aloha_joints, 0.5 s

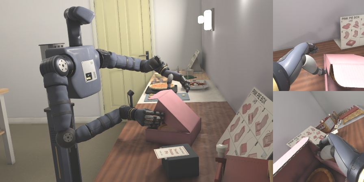R joints 13 17 -49 109 -67 -78 153, 557 -130 938, 98 19 -11, 20 -96 20, 0, tips 17 37 124, 23 51 126, 4 50 123, -12 45 120, -28 49 109. L joints 65 51 -67 118 39 -62 95, 581 122 999, 23 -52 -82, -96 -26 -10, 78, tips 15 0 125, 21 -94 125, 4 -93 125, -12 -94 121, -28 -95 107. Torso joints 675. Base. Camera 872 -1203 1298, -36 91 -21, 93 36 -7
[1.137, 0.893, -1.163, 2.054, 0.679, -1.080, 1.651, 0.82, 0.015, 0.000, 0.125, 0.021, -0.094, 0.125, 0.004, -0.093, 0.125, -0.012, -0.094, 0.121, -0.028, -0.095, 0.107, 0.228, 0.302, -0.848, 1.907, -1.173, -1.365, 2.670, 0.00, 0.017, 0.037, 0.124, 0.023, 0.051, 0.126, 0.004, 0.050, 0.123, -0.012, 0.045, 0.120, -0.028, 0.049, 0.109, 0.675, 0.000, 0.000, 0.000]

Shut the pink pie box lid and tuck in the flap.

[1.386, 0.728, -1.193, 1.865, 1.127, -1.254, 1.220, 0.81, 0.015, -0.001, 0.124, 0.021, -0.094, 0.125, 0.004, -0.093, 0.125, -0.012, -0.094, 0.121, -0.028, -0.094, 0.108, 0.228, 0.304, -0.848, 1.905, -1.172, -1.362, 2.670, 0.00, 0.013, 0.056, 0.117, 0.019, 0.036, 0.119, 0.004, 0.050, 0.123, -0.012, 0.045, 0.121, -0.028, 0.050, 0.109, 0.675, 0.000, 0.000, 0.000]
